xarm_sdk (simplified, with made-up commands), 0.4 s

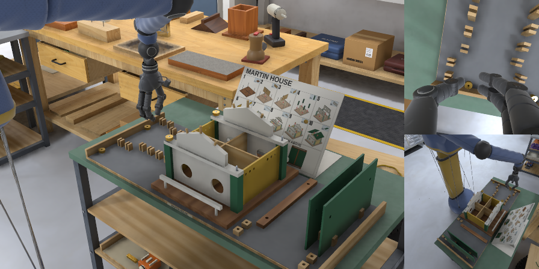R 786 117 99, -1 0 -100, -96 -26 2, 28, tips 0 -26 177, 15 25 178, -15 25 178. Base. Camera -241 -1312 968, 58 65 -49, 73 -68 -3
arm.set_servo_cartesian([785.6, 116.9, 98.9, 179.1, 0.0, -74.6])
arm.set_gripper_position(158)
arm.move_thumb(0.0, -26.2, 176.6)
arm.move_index(15.2, 24.6, 178.3)
arm.move_middle(-15.2, 24.7, 178.1)
base.move(0.0, 0.0, 0.0)

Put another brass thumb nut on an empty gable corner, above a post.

arm.set_servo_cartesian([778.6, 148.7, 59.4, 179.6, 0.0, -72.5])
arm.move_thumb(0.0, -26.1, 176.7)
arm.move_index(15.2, 24.5, 178.4)
arm.move_middle(-15.2, 25.0, 178.0)
base.move(0.0, -0.1, 0.0)
